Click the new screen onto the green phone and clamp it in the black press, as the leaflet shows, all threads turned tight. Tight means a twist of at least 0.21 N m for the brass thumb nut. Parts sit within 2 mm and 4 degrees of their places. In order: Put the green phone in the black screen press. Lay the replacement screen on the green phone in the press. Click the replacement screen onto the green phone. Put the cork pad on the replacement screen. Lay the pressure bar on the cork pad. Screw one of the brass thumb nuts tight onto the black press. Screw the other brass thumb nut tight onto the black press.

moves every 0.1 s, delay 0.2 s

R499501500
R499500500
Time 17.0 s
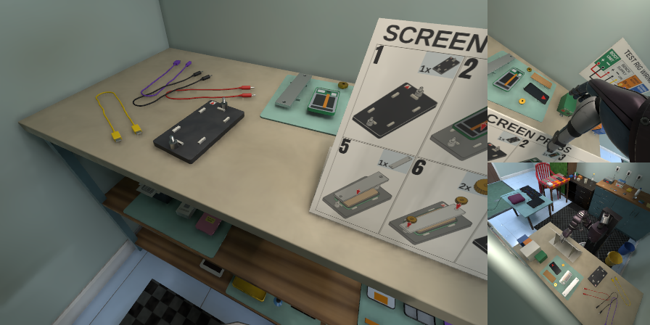C546 R577501327500600500557500582081t513490603i518589604m503590605r489590602l476588586e556491249 E535546

R499497500e500496500
R499493500e500491500
R500488500e500486499
R500484500e500483500
R499480500e500479500
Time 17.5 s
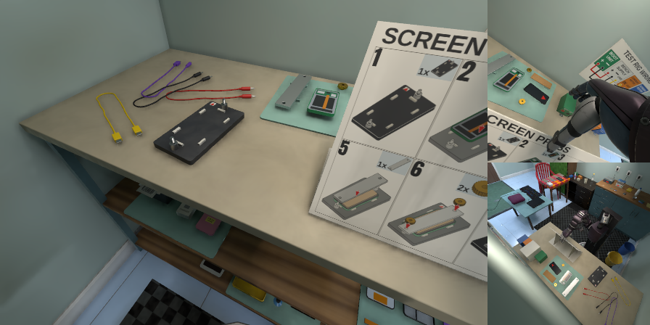C546 R577501327500600500557500582081t513490603i518589604m503590605r489590602l476588586e556491249 E535546

R499476500e499478502
R499472499e495477505
R499473500e494478505
R499474500e495477503
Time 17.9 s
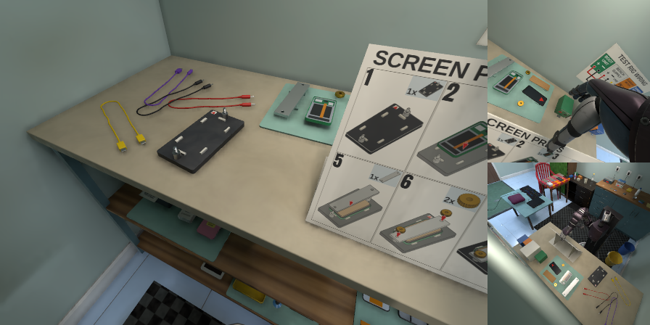C546 R577501327500600500557500582081t513490603i518589604m503590605r489590602l476588586e556491250 E535546

R500477500e499476501
R500478500e501476500
R500478500e501476500
R499477500e500476500
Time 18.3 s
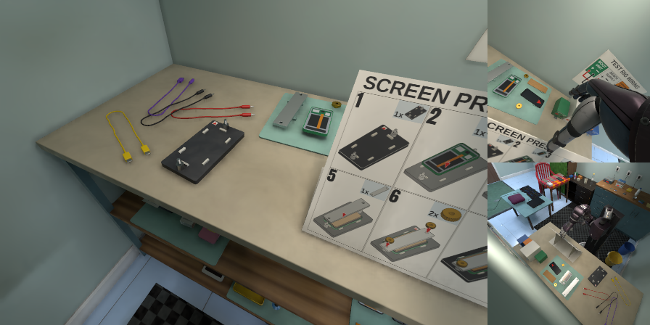C546 R577500327500600500557500582081t513490603i518589604m503590605r489590602l476588586e554491251 E535546

R499476500e498476500
R499476500e498476501
R499477500e500476500
R499477500e499476500
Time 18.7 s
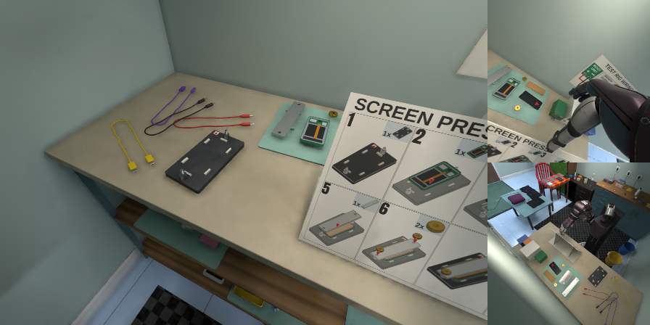C546 R577500327500600500557500582081t513490603i518589604m503590605r489590602l476588586e554491251 E535546

R500478499e501476499
R500476499e498477501
R499477500e500477500
R499476500e499476501
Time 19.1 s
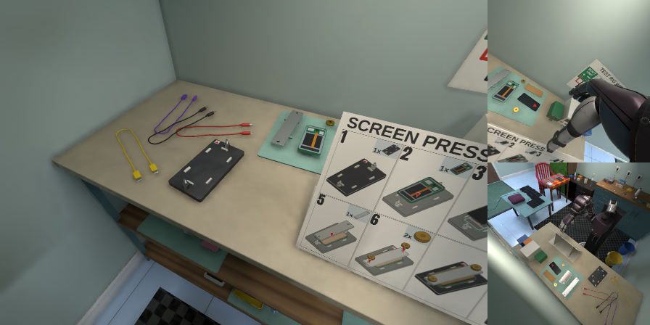C546 R577500327500600500557500582081t513490603i518589604m503590605r489590602l476588586e554491251 E535546

R499476500e500476500
R500478500e502476499
R499478500e502476499
R499477500e499476500
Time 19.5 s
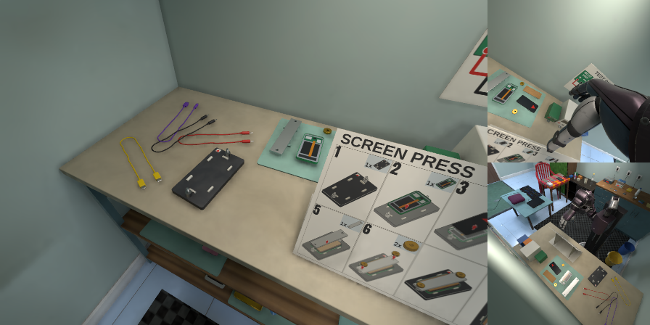C546 R577500327500600500557500582081t513490603i518589604m503590605r489590602l476588586e554491251 E535546

R499476500e498476501
R499476500e499476501
R499477499e501476500
R500477499e500476500
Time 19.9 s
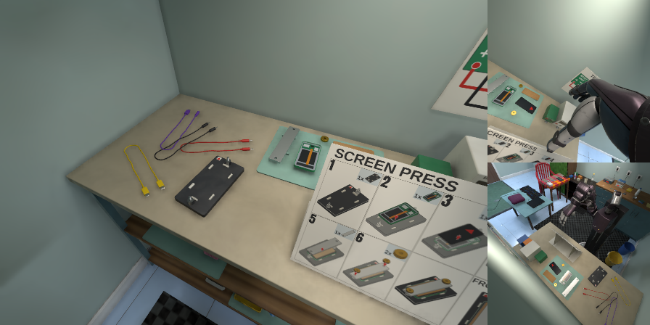C546 R577500327500600500557500582081t513490603i518589604m503590605r489590602l476588586e554491251 E535546

R499477500e500477500
R499477500e500476501
R499477500e500476500
R500479500e504477498
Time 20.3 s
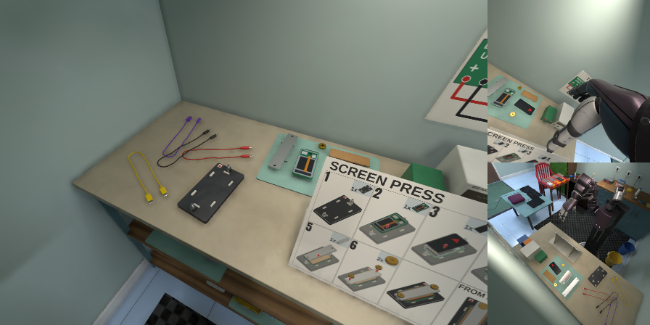C546 R577500327500600500557500582081t513490603i518589604m503590605r489590602l476588586e554491251 E535546

R499482500e507476495
R499488500e506479494
R499492499e503486497
R499496499e500495499
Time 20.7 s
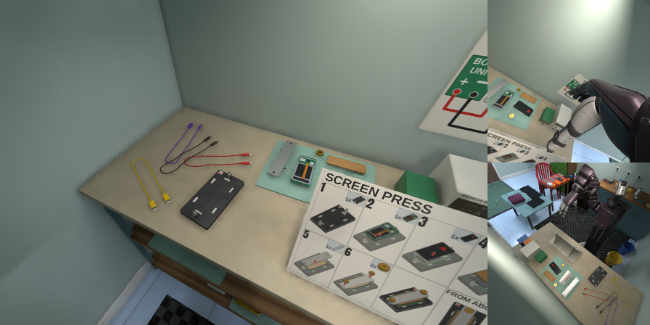C546 R577501327500600500557500582081t513490603i518589604m503590605r489590602l476588586e556491250 E535546

hold
hold
hold
R501501500500501501500
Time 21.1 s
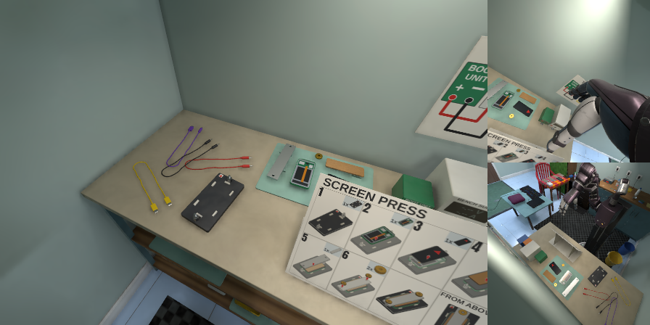C546 R577502327500600500557500582081t513490603i518589604m503590605r489590602l476588586e556490249 E535546

R507504499501502504500
R517508498503505508500
R528512496504508513500
R540517494506512519500
R551523492507516524500e545518491
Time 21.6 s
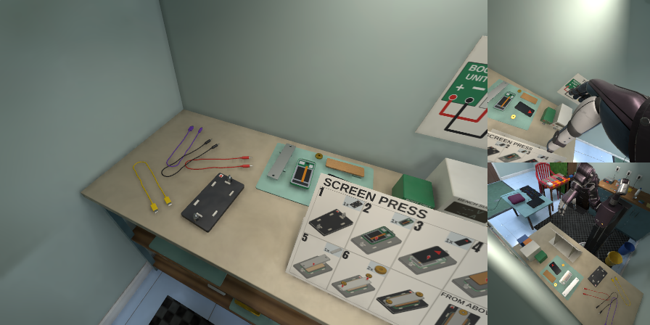C546 R580503327495600502560502580081t513490603i518589604m503590605r489590602l476588586e559491249 E535546

R560530488508520528500e553525487
R569538482508523531500e556531483
R576546475508527533500e556537477
R580553466507531535500e555542471
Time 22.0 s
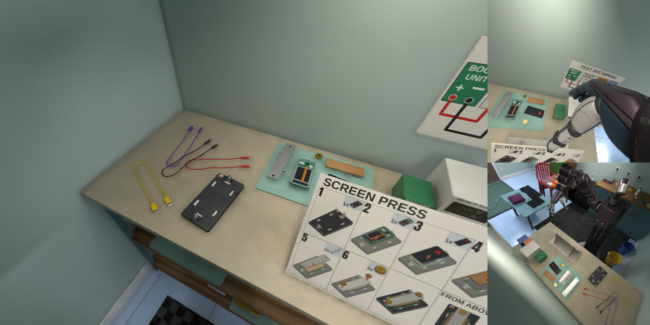C546 R597511325467593514572515568081t513490603i518589604m503590605r489590602l476588586e575498245 E535546

R584561456507535537500e554548464
R584567446506537537500e547552458
R581572435505539536500e541554452
R575574425504540534500e532554447
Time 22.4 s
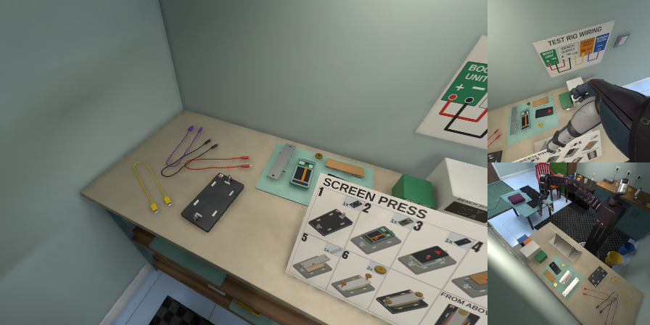C546 R627530314439568542579547539081t513490603i518589604m503590605r489590602l476588586e596514235 E535546

R567575415503541533500e523552443
R558572408502541530500e514548442
R547566404501540527500e506541442
R536558405500537524500e498535446
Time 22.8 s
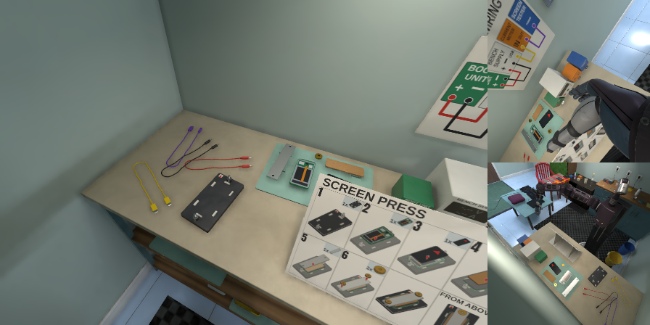C546 R658557287447535577560580504081t513490603i518589604m503590605r489590602l476588586e610535215 E535546

R526550408500534521500
R518541416500530517500
R511533427499526513500
R506524441499520510500
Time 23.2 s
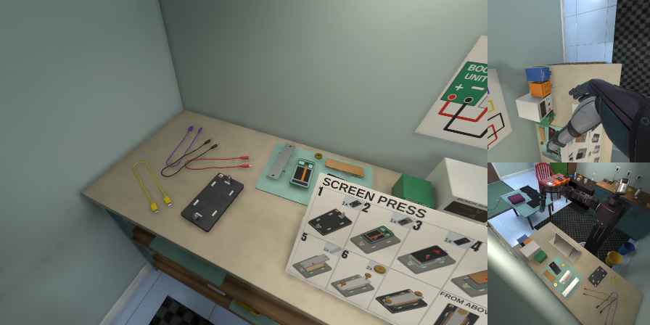C546 R675580251482522596525595483081t513490603i518589604m503590605r489590602l476588586e610549194 E535546

R502516457499514507500
R501509475499508504500
hold
R499501499500501500500
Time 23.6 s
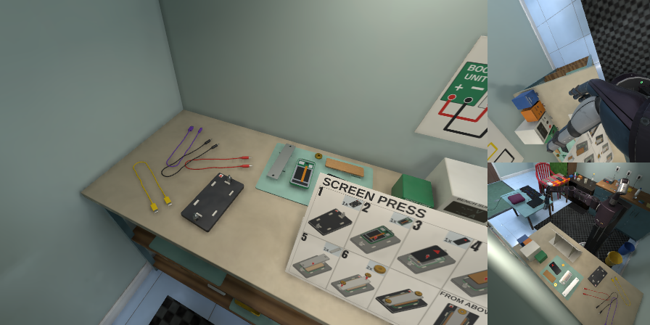C546 R680590227507521597505598478081t513490603i518589604m503590605r489590602l476588586e607554182 E535546

R499501501
hold
hold
hold
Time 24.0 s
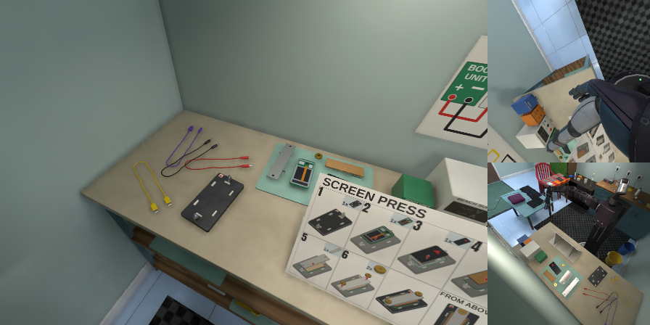C546 R680591224510521597503598478081t513490603i518589604m503590605r489590602l476588586e606554180 E535546

R498501500500501501500
R498504498501503503500
R497508496502506506500
R496512494503509509500
R495514491504511512500
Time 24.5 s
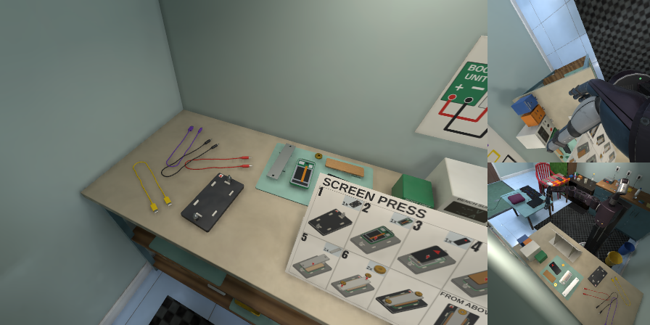C546 R680592223511521597501598478081t513490603i518589604m503590605r489590602l476588586e606554180 E535546

R494516488504513514500
R493517484505516516500
R492518482505518518500
R492518478505521520500
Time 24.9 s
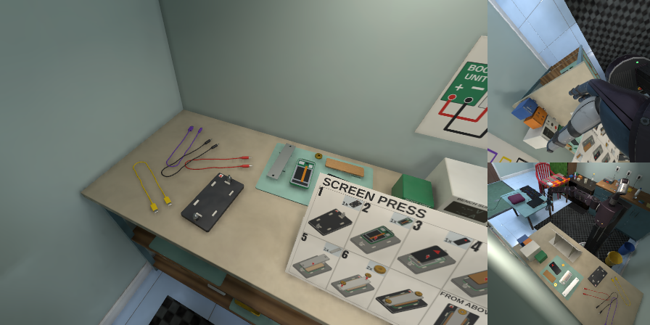C546 R679597220522519596484597484081t513490603i518589604m503590605r489590602l476588586e605556177 E535546

R491518475505523522500
R491516472506525523500e490501484
R490513470506527524500
R491509469506529524500
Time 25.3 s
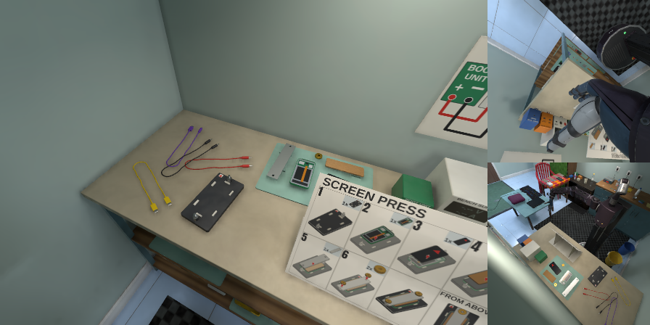C546 R677603211542521588457590499081t513490603i518589604m503590605r489590602l476588586e602557172 E535546

R491505468506530525500
R492501469506530525500
R492498471505531525500
R493494474505531525500
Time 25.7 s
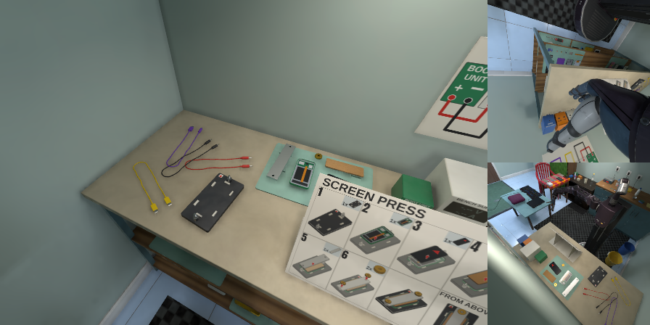C546 R674608199564532569435571527081t513490603i518589604m503590605r489590602l476588586e597557165 E535546

R494491478506531524500
R495488483506531523500
R497487488506531523500
R498486494506530522500e500473502
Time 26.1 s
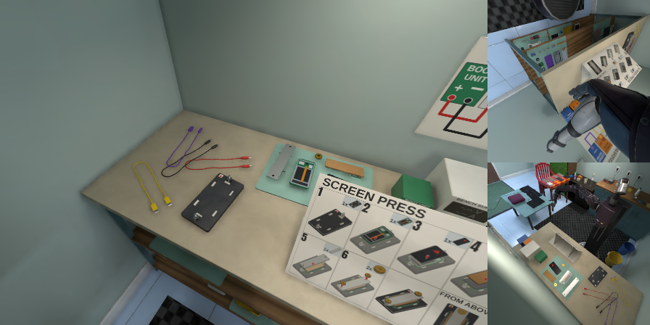C546 R672606187574552543434545560081t513490603i518589604m503590605r489590602l476588586e592556159 E535546

R499487500506529522500e522428540
R500489507506529522500e525426550
R502489514506532524500e527434556
R505491525506536527500e529444560
